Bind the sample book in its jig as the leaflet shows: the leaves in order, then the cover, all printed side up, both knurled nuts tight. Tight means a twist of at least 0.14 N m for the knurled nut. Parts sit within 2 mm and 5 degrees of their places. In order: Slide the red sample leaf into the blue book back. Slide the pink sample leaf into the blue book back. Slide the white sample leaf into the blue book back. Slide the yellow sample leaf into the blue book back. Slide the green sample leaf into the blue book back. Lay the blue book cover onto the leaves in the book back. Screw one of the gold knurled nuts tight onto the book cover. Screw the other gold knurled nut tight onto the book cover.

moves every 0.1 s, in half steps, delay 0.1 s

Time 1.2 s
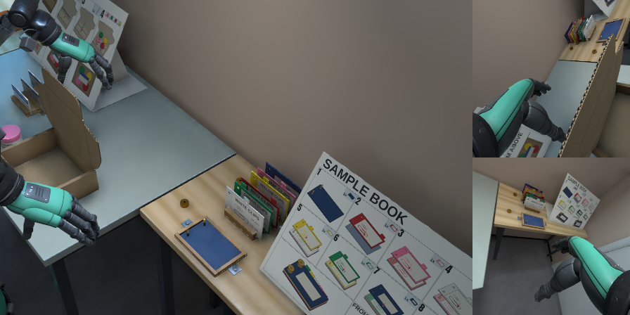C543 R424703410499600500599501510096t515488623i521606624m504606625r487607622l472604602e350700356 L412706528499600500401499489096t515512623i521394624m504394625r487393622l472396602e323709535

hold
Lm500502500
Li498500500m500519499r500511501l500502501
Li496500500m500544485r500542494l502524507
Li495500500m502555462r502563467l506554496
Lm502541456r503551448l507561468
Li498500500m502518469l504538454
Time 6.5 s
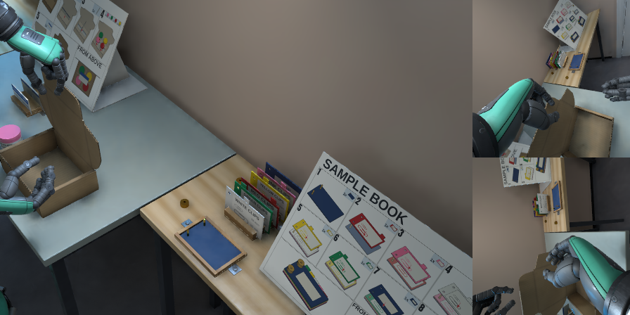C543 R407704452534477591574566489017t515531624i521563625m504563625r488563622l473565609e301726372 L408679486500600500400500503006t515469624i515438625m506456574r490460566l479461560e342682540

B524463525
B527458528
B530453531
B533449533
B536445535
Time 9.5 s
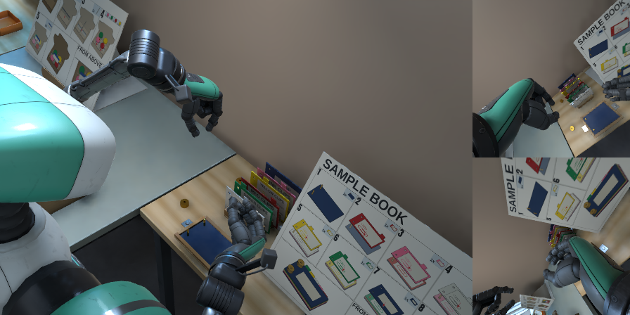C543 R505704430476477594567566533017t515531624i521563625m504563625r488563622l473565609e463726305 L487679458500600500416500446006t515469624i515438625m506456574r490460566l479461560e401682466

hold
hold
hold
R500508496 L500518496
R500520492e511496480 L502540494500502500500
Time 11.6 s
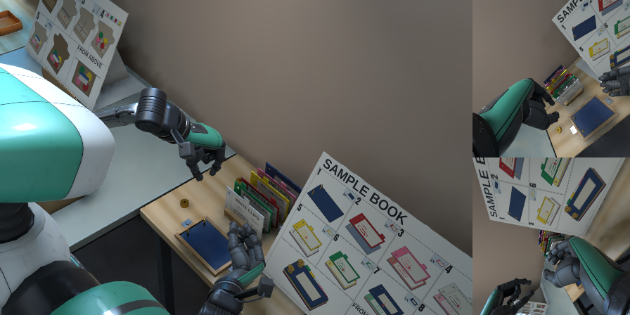C543 R506717425478477595568566531017t515531624i521563625m504563625r488563622l473565609e465724295 L491708454501600500415501447006t515469624i515438625m506456574r490460566l479461560e395693461

L582538514496482486500
L588542513496482486500
L590540513496482484500
L590542513498480484500
L586540513498480484500
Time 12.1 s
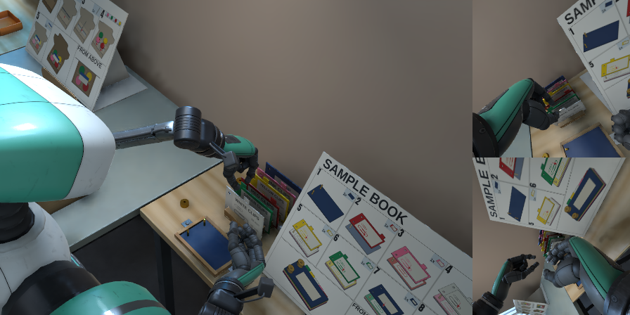C543 R506718425478477595568566531017t515531624i521563625m504563625r488563622l473565609e465724295 L513717457513599496424507435006t515469624i515438625m506456574r490460566l479461560e409699454

L570534510498484486500
L552524508498490490500
L528512505500494494500
hold
hold
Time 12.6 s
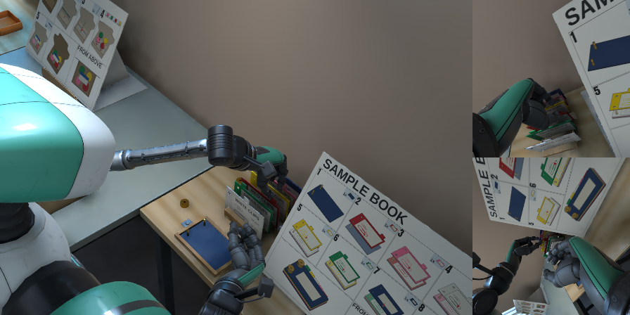C543 R506718425478477595568567531017t515531624i521563625m504563625r488563622l473565609e465724295 L527724460520598496432511428006t515469624i515438625m506456574r490460566l479461560e417700450

hold
hold
L500514498
L498528496
L498534496e490508498
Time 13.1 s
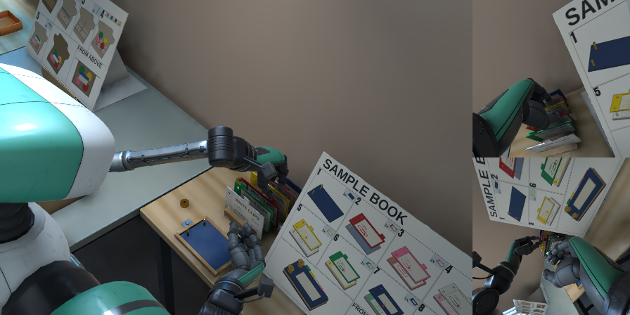C543 R506718425478477595568566531017t515531624i521563625m504563625r488563622l473565609e465724295 L527726459521598496432512427006t515469624i515438625m506456574r490460566l479461560e416701449

L498530500e492504500
L500516502
L500506500
hold
Lt500498500i500501500
Lt500496500i500504500
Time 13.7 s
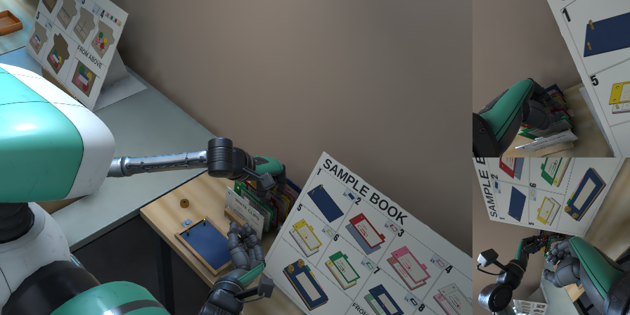C543 R506718425478477595568566531017t515531624i521563625m504563625r488563622l473565609e465724295 L527731459521598496432512427006t515468624i515438625m506456574r490460566l479461560e415702449

Lt500496500
Lt500496500i501504500
Lt500496500i501504500
hold
Lt500496500i500504500
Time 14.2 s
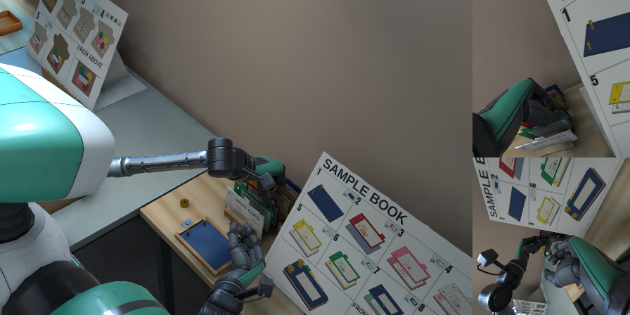C543 R506718425478477595568566531017t515531624i521563625m504563625r488563622l473565609e465724295 L527731459521598496432512427000t515462624i517444625m506456574r490460566l479461560e415702449

Lt500496500i500504500
Lt500496500i500504500
Lt500499499i500502499
Lt500495498i501506498m500500498r500500498l500500499
Lt500494497i501507497m500500497r500500497l501500497
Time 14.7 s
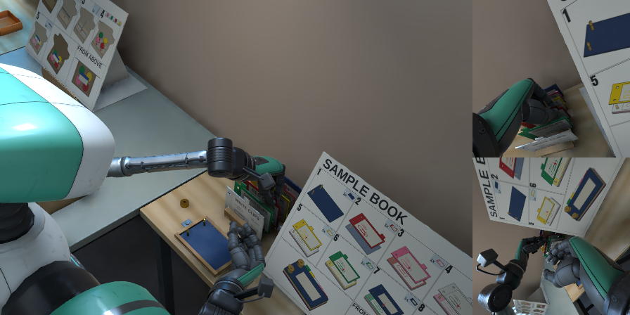C543 R506718425478477595568566531017t515531624i521563625m504563625r488563622l473565609e465724295 L527731459521598496432512427000t515461624i516447625m506456573r490460566l479461559e415702449

Lt501493498m500500497
Lm500500497r500500497l501499497
Lm500500497r500500497l500500498
Lm500500497l500500498
Lm500500497r500500497l500500498
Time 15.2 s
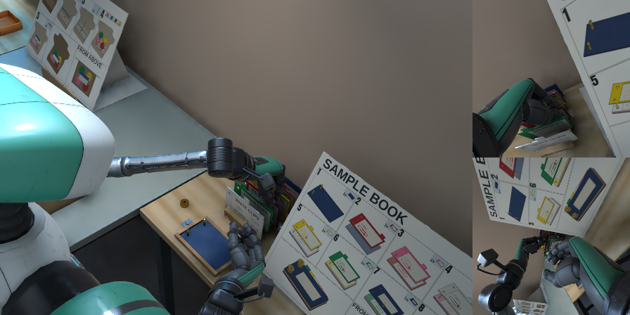C543 R506718425478477595568566531017t515531624i521563625m504563625r488563622l473565609e465724295 L527731459521598496432512427000t515460624i516447625m506456568r491460561l479461555e415702449

hold
Lm500500497r500499498l500499498
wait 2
R508506514 L500478500m500499499r499499499l500499499
R517512528 L498452500
R521514531 L500424500
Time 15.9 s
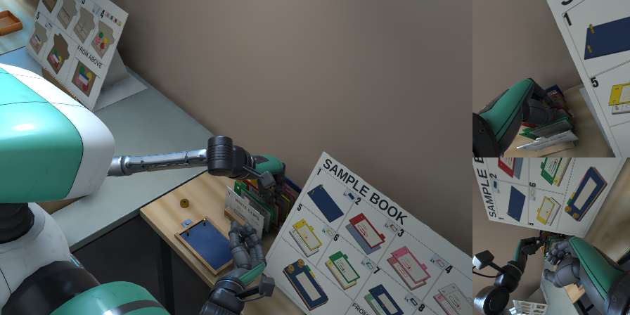C543 R508719428478477595568566531017t515531624i521563625m504563625r488563622l473565609e467724298 L527726459521598497432512427000t515460624i516447625m506455564r490458558l478459552e416701450

R521512527 L500410500
R512508516 L500396498
L498396498e527460517
L496416496494498508500
L490444494486496516500
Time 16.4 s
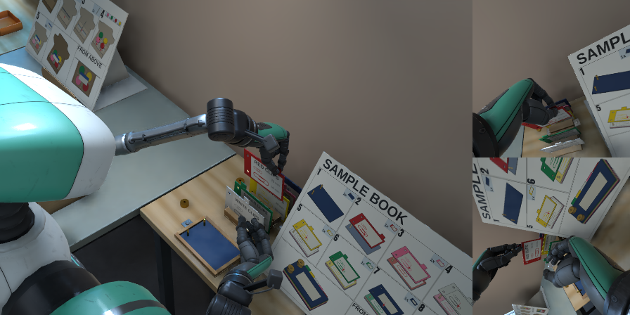C543 R510721432478477595568566531017t515531624i521563625m504563625r488563622l473565609e470725301 L526703459520598495433510427000t515460624i516447625m506455564r490458558l478459552e422692453

R500500500 L488476492481494525500
L488496492479494529500
L486506492477494531500
L486508490477494529500
L486508490477492529500e528468499
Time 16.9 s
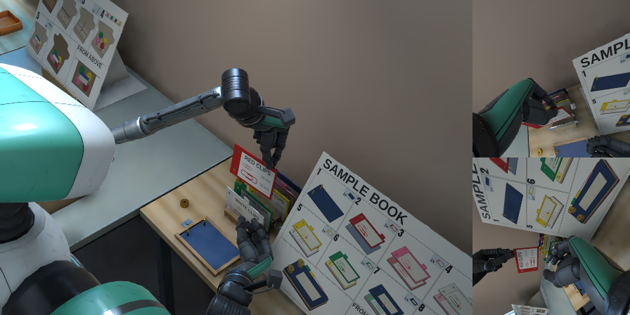C543 R511721432478477595568566531017t515531624i521563625m504563625r488563622l473565609e469725301 L522701456497597477438480424000t515460624i516447625m506455564r490458558l478459552e431686451

L484510490477494529500e522462505
L480516491475500527500e510468510
L476526489473506523500e502482508
L474536489471512519500e496498504
L472538487470516515500
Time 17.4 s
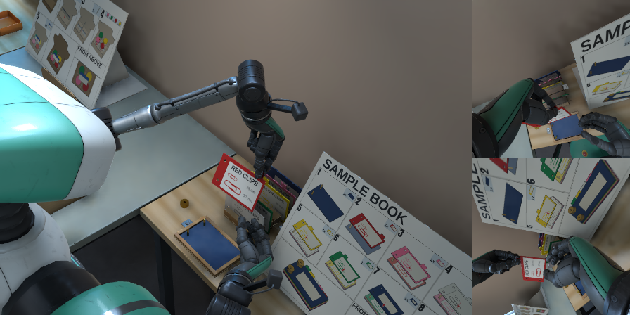C543 R511721432478477595568566531017t515531624i521563625m504563625r488563622l473565609e469725301 L517705453478588458444453431000t515460624i516447625m506455564r490458558l478459552e433680453

L472540487470516515500
L474540487470516513500
L478534489474514511500
L484524492482510509500e496502502
L490512494490504504500e498496504
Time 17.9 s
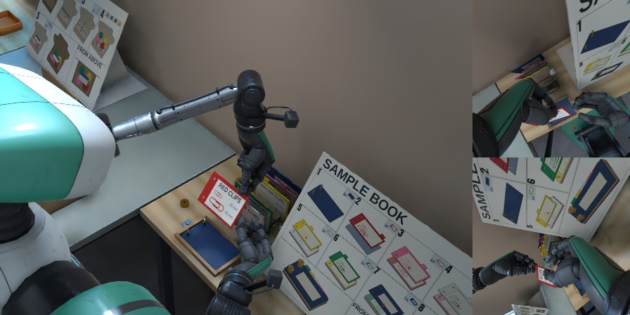C543 R510721432478477595568566531017t515531624i521563625m504563625r488563622l473565609e469725301 L509715449461571442443432454000t515460624i516447625m506455564r490458558l478459552e432683452

hold
hold
hold
hold
R496498510500498494500
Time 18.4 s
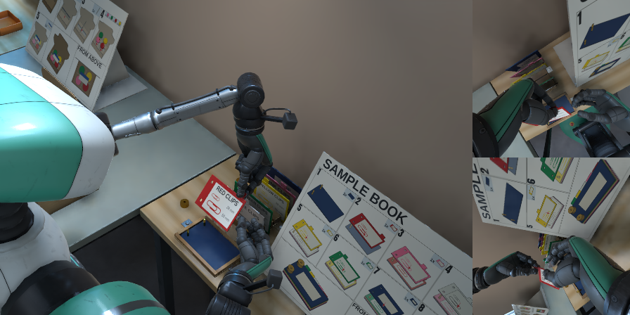C543 R511721432478477595568566531017t515531624i521563625m504563625r488563622l473565609e469725301 L509715448461570441443431455000t515460624i516447625m506455564r490458558l478459552e432683452

R491498522500498488500
R487498532500498486500
R485500536498500488500
R483500535498500492500
R481500533
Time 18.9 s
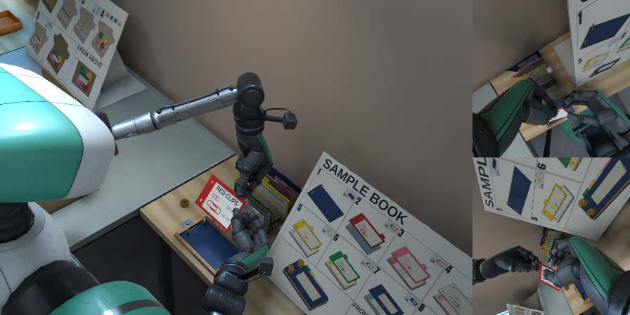C543 R507721439475481595574560532017t515531624i521563625m504563625r488563622l473565609e468726308 L509715449461570441443431455000t515460624i516447625m506455564r490458558l478459552e432683452

R489500520
hold
hold
Rt500502500i500498500m500497500r500497500l500497500
Rt500504500i500496500m500495500r500495500l500495500
Rt500504500m500495500r500495500l500495500
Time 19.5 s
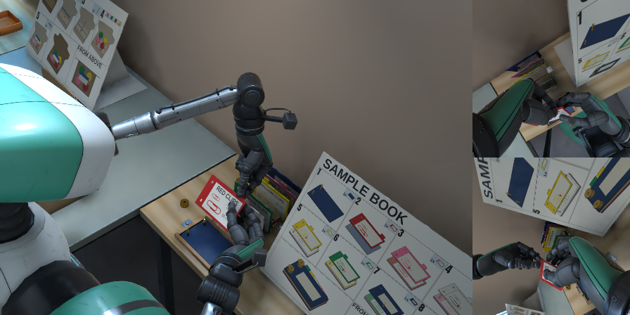C543 R506721442475481595574560532013t515533624i521561625m504560625r488561622l473563609e466727311 L509715448461570441443431455000t515460624i516447625m506455564r490458558l478459552e432683452

Rt500504500i500496500m500495500r500494500l500495500
Rt500503500i500496500m500495500r500494500l500495500
Rt500503500i500496500m500495500r500494500l500495500
Rt500504500i500496500m500495500r500495500l500495500
Rt500504500i500496500
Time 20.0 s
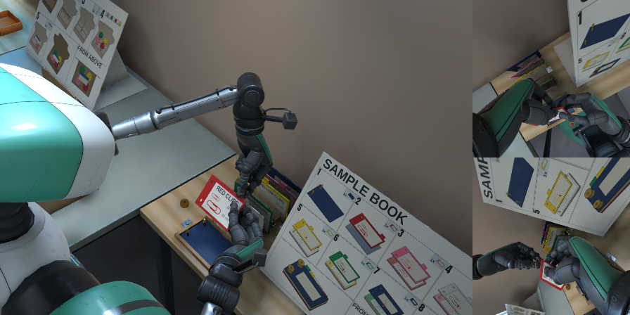C543 R506721442475481595574560532001t515538624i521555625m504553626r487552622l472555609e466727311 L509715448461570441443431455000t515460624i516447625m506455564r490458558l478459552e432683452

Rt500504500i500495500
Rt500502499i500499499m500499499r500497500l500496500
Rt501507497i500497498m500497498
Rt501512495i499495497m500496498
hold
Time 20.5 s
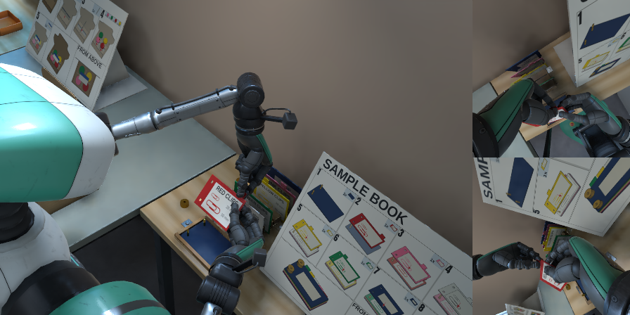C543 R506721442475481595574560532000t516540624i521554625m504551625r487549622l472550609e466727311 L509715448461570441443431455000t515460624i516447625m506455564r490458558l478459552e432683452

Ri499494498r500499499
Rr500497499
hold
Rr501498499
Lt501495499i501504499
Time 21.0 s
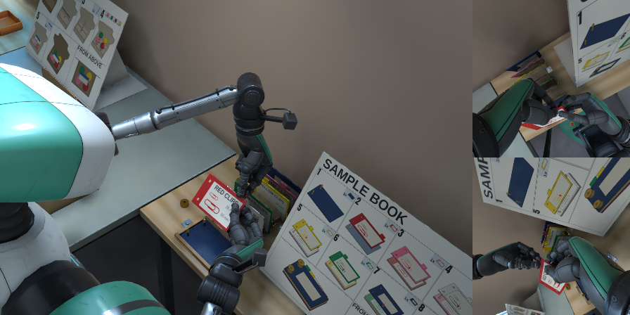C543 R506721442475481595574560532000t516540624i521554625m504551625r487547622l472550609e466727311 L509715448461570441443431455000t515460624i516447625m506455564r490458558l478459552e432683452

Lt500498500i500501500
Lt500501500i500499500
Lt500502500
L500500500t500502499i500499499
Lt500503500i500498500
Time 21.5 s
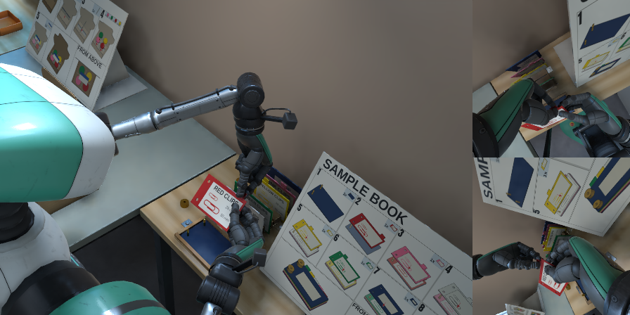C543 R506721442475481595574560532000t516540624i521554625m504551625r488547621l472550609e466727311 L509715449461570441443431455000t515462624i516446625m506455564r490458558l478459552e432683452

Lt500505500i499494500m500500502r500500501l500501501
Lm500501505r500501504
Lm500500504l501503503
Lm500501506r500500504l501501505
Rt500510496i500493497r499500500 L502496502t500501500m500501504r500499503
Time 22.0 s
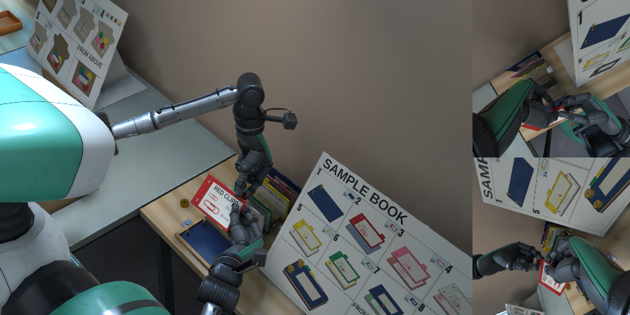C543 R506721442475481595574560532000t516540624i521554625m504551625r488547621l472550609e466727311 L509715449461570441443431455004t515466624i516440625m506456569r490459562l479461555e432683452

L510486514502500500500m500501504r500500502
L519476525506500496500t500502500i500498500m500500502r500500502l500500502
R498504496494500506500e504500498 L527484529514498488500m500500502l500500502e502478510
R496510494488502512500e504502496 L529502527521496479500
R494514492480504517500e504502500 L529512527525494473500r500501501
